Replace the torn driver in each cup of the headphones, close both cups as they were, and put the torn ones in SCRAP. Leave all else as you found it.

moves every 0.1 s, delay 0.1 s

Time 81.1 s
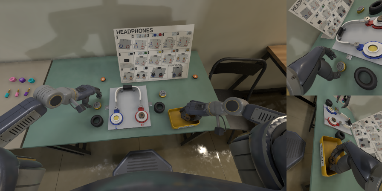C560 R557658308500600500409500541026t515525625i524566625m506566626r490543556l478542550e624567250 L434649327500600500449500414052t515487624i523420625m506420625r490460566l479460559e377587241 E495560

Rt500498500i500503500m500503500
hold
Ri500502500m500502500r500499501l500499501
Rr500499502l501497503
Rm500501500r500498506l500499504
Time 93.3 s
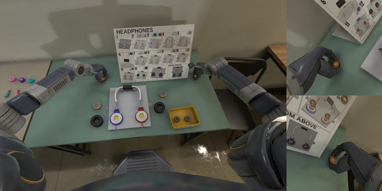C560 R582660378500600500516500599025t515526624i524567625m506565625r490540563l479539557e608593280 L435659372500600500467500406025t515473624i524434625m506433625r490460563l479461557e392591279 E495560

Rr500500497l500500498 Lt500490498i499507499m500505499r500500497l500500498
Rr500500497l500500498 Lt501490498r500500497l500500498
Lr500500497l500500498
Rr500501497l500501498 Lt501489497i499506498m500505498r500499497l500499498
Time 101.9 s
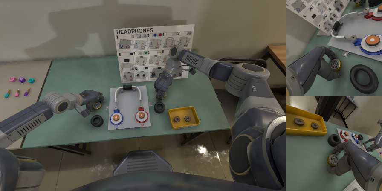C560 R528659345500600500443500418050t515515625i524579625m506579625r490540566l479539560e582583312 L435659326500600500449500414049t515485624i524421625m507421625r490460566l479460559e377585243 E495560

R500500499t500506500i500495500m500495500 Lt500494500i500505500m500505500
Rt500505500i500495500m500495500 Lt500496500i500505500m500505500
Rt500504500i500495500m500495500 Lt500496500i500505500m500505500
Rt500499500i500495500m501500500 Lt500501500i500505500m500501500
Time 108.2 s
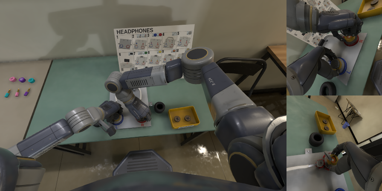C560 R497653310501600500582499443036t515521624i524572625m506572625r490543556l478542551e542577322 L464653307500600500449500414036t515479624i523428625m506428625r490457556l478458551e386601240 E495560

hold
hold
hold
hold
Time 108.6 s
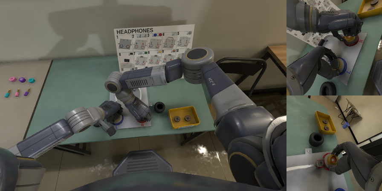C560 R497653310501600500582499443036t515521624i524572625m506572625r490543556l478542551e542577322 L464653307500600500449500414036t515479624i523428625m506428625r490457556l478458551e386601240 E495560

hold
hold
hold
hold
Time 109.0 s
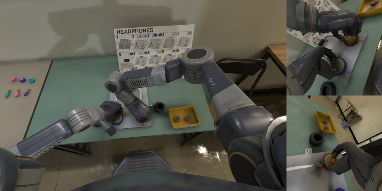C560 R497653310501600500582499443036t515521625i524572625m506573625r490543556l478542551e542577322 L464653307500600500449500414036t515479624i523428625m506428625r490457556l478458551e386601240 E495560

Rt501515497i499493499m500494499
Rt500506499i499497499m500497499
Rt500499500i500501500m500501500
Rt500498500i500502500m500502500
Rt500497500i500503500m500503500
R501500499t500496500i500504500m500504500
hold
Rm500501500r500498504l501498502
Rr500499504l500499503
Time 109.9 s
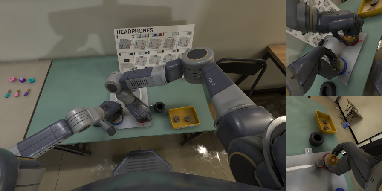C560 R497654310500600500582500443046t515516625i524577625m506578625r490543556l478542551e542577321 L464653307500600500449500414036t515479624i523428625m506428625r490457556l478458551e386601240 E495560

R501491500r500498507l501498505
R501481501l500499504
R505478507500509501500r500499505e513488504
R510482516500520502500t500501500r500500502l500500502e524492503
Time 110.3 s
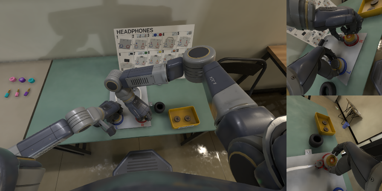C560 R497649311500600500581500442046t515516625i524577625m506578625r490540563l478540557e545574323 L464653307500600500449500414036t515479624i523428625m506428625r490457556l478458551e386601240 E495560

R515489525500530503500r500500502e533497501
R518497531500536503500l500500502e537502498
R519501534501539504500e536506496
R519502534501540504500e536507493
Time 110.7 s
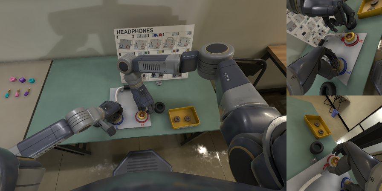C560 R503645323496600501546503411046t515516625i524577625m506577625r490540566l478540559e560574322 L464653307500600500449500414036t515479624i523428625m506428625r490457556l478458551e386601240 E495560

R518501533500540504500l501499501e534507491 Lt500483496i499509498m501507498
R518501533500540504500e531508490
R519501533501539503500e530508488
R518501533501539503500e528507487
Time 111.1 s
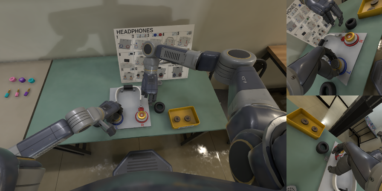C560 R511646338492600505486504401046t515516625i524577625m506577625r490540566l479539560e574577317 L464653307500600500449500414036t514479624i524428625m506428625r490457556l478458551e385601240 E495560

R518501533501540504500e527506487
R518501533501540504500e525507486
R517501531501538503500e522508485
R516501530501536503500e519507486
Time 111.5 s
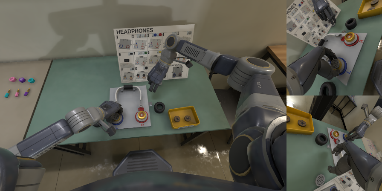C560 R518646353492599511432503426046t515516625i524577625m506577625r490540566l479539560e585580311 L464653307500600500449500414036t514479624i524428625m506428625r490457556l478458551e385601240 E495560

R513500525501529503500e515505489
R510500518501521502500e510504492
R505500509501512501500e506503495
hold
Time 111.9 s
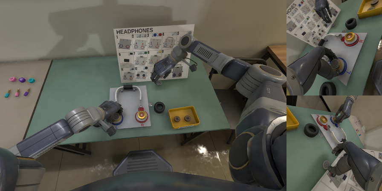C560 R524647363494599514409500458046t515516625i524577625m506577625r490540566l479539560e590582308 L464653307500600500449500414036t514479624i524429625m506428625r490457556l478458551e385601240 E495560

R500499499500501500500
R500499499500500500500 Lt502483496
hold
hold
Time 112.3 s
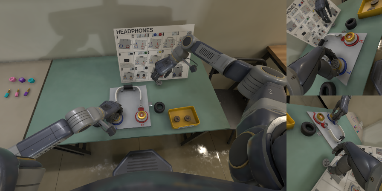C560 R524646364494599514408500460046t515516625i524577625m506577625r490540566l479539560e591582307 L464653307500600500449500414036t514479624i524429625m507428625r490457556l478458551e385601240 E495560

hold
R499500498
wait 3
Rt500498500i499503501m500497499
Rt500490501i497512502m499485491
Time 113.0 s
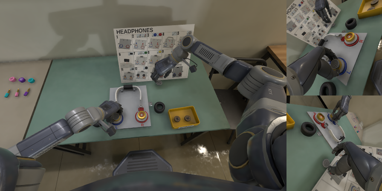C560 R523646363494599514408500460046t515516625i524577625m506577625r490540566l479539560e591582307 L464653307500600500449500414036t514479624i524429625m507428625r490457556l478458551e385601240 E495560

Rt500480500i495521500m499470473 Lt503483496
Rt500476499i494522498m500472462
Rt500481498i494515497m501485462
Rm501495481
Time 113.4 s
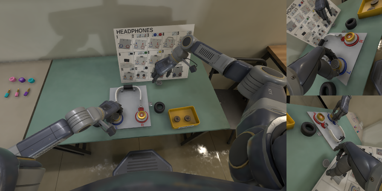C560 R523646363494599514408500460064t515494624i518602625m506545590r490540566l479539560e591582307 L464653307500600500449500414036t514479624i524429625m507428625r490457556l478458551e385601240 E495560

Ri498502499m500498493
Rm500500496
R500500499t500506502i500498501
R500506501t500515502i500490501
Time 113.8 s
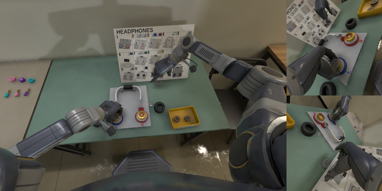C560 R523646363494599514408500460071t515488623i515604624m506543575r490540566l479539560e591582307 L464653307500600500449500414036t514479624i524429625m507428625r490457556l478458551e385601240 E495560

R500513503t500515502i500488501
R499515505t500510500i500488496
R499514505i500489489
R500509502i500489483
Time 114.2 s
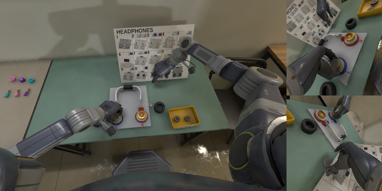C560 R523652365494599514408500460046t515505627i515588623m506544574r490540566l479539560e587585308 L464653307500600500449500414036t515479624i524429625m507428625r490457556l478458551e385601240 E495560

Rt501500497i500497492
Rt501505493i501497493
Rt501511485
Rt501510491i500498499
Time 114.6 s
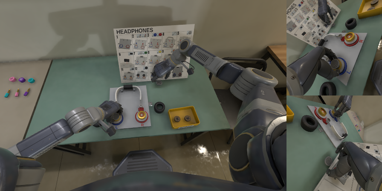C560 R523653366494599514408500460038t516508621i516579609m506544574r490540566l479539560e587585308 L464653307500600500449500414036t515479624i524429625m507428625r490457556l478458551e385601240 E495560

Rt499498500i500500499
Rt499499497
Rt499500499i500499500
R500502500t499500497i500501500
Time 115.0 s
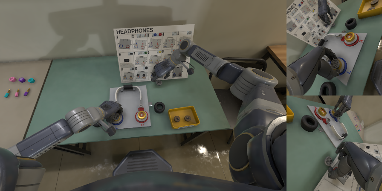C560 R523653366494599514408500460033t516513613i516578607m506544574r490540566l479539560e587585308 L464653307500600500449500414036t515479624i524429625m507428625r490457556l478458551e385601240 E495560

R500509501t499500499i500499500
R499514501t500503499i500496499m500500499r500500499l500501499
R499515501t500500498i500500499m500500501r499500500l500501500e491504503
R500513501t501501496i500502500m500500501r500500501
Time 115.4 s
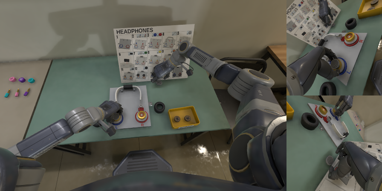C560 R523658366494599514408500460030t515514612i516576607m506544574r490540565l479539559e584587309 L464653307500600500449500414036t515479624i524429625m507428625r490457556l478458551e385601240 E495560

R500511500r500500501
R500509499t501501497l500499500
R501509499t500501499
R500507499
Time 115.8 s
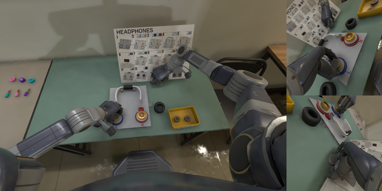C560 R523663367494599514408500460031t516515607i516579608m506544575r490540566l479539560e582589309 L464653307500600500449500414036t515479624i524429625m507428625r490457556l478458551e385601240 E495560

R500503499
hold
Rt500502499i500497500
Rt500504499i500495500
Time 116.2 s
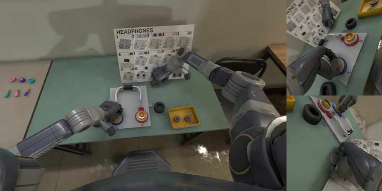C560 R523664367494599514408500460030t516516607i516578607m506544575r490540566l478539560e582590309 L464653307500600500449500414036t515479624i524429625m507428625r490457556l478458551e385601240 E495560

R500500499t501505499
Rt501505500i501495500
Ri501495500
Rt500502500i500495500
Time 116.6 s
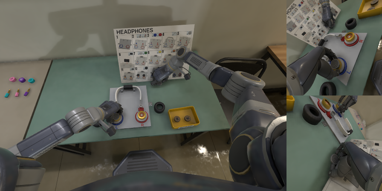C560 R523664367494599514408500460021t517521607i517572607m506544575r490540566l478539560e582590309 L464653307500600500449500414036t515479624i524429625m507428625r490457556l478458551e385601240 E495560

Rt500498500i500499500
Rt499501499i500498499m500500498r500500498l501501499
Rt500502499m500500497r500500497l501500497 Lt503483497i498509498
Rt500504499i500496499m500500497r500500497l501500497
Rt501504499m500500497r500500497
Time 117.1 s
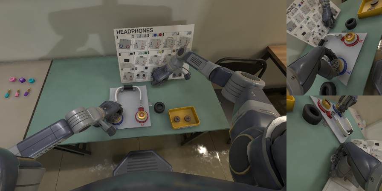C560 R523664367494599514408500460021t516522606i517571607m506544572r490540564l479539558e582590309 L464653307500600500449500414036t515479624i523429625m507428625r490457556l478458551e385601240 E495560

Rm500500497r500500497l500500498
Rm500500497r500500497l500500498
Ri501496499m500500497r500500497l500501498
R500496499m500500497l500501498
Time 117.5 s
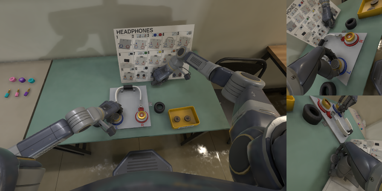C560 R523664367494599514408500460020t517522606i517571607m506544569r490540561l479539555e582590309 L464653307500600500449500414036t515479624i523428625m507429625r490457556l478458551e385601240 E495560

R500491498
R501488498m500500497r500501498l500501498
R501488498
R501487498
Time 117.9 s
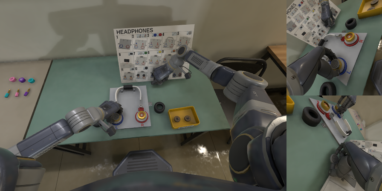C560 R523661366494599514408500460020t517523606i517571607m506544565r490541558l478541553e584588308 L464653307500600500449500414036t515479624i523428625m507429625r490457556l478458551e385601240 E495560

R500485496t499502499i500495499m500501500r499502499e507492500
R500480492e511489499
R499475488500499500500
R496479482500489500500
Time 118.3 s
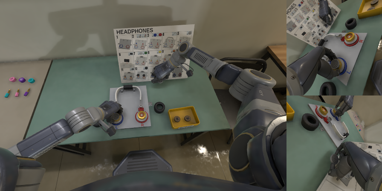C560 R523654364494599515408500460020t517523606i517571608m506545565r490542557l478541552e589585307 L464653307500600500449500414036t515479624i523428625m507429625r490457556l478458551e385601240 E495560

R491489477500476500500
R486496471500466500500e484495513
R483499467499461500500e479494515
R483499465499459500500e476494515
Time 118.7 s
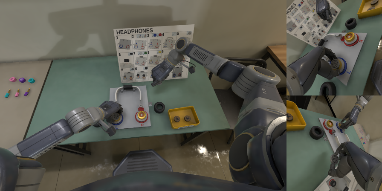C560 R518649353489599511431500428020t517523606i517571608m506545565r490542557l478541552e584582311 L464653307500600500449500414036t515479624i523429625m507429625r490457556l478458551e385601240 E495560

R483499464500458500500e474495515
R482500464500458500500e472495514
R482500465499459500500e470495513
R482499465499459500500e468495512
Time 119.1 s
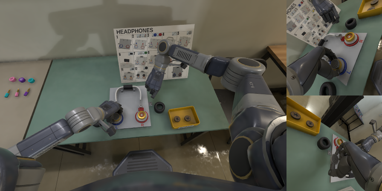C560 R511649338484599502487500401020t517523606i517571608m506545565r490542557l478541552e573580317 L464653307500600500449500414036t515479624i523428625m507429625r490457556l478458551e385601240 E495560

R482499465500459500500e468495510 Lt501482496i499509498m500506499
R482500464500459500500e466495509
R482500464500459500500e463495508
R483500467500461500500e465496505
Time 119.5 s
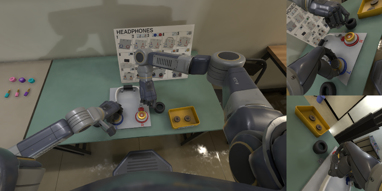C560 R503649322486599492547500412020t517523606i517571608m506545565r490542557l478541552e558577321 L464653307500600500449500414036t515479624i523428625m506428625r490457556l478458551e385601240 E495560

R484500470500465500500e466497503
R489504478500475500500e474500501
R495509488500487500500e485503499
R499508495
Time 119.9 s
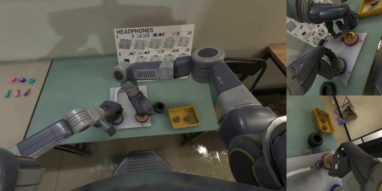C560 R497650311491599487581500442020t517523606i517571608m506545565r490542557l478541552e548577322 L464653307500600500449500414036t515479624i523428625m506428625r490457556l478458551e386601240 E495560

R501504499500499500500
hold
hold
R500499499
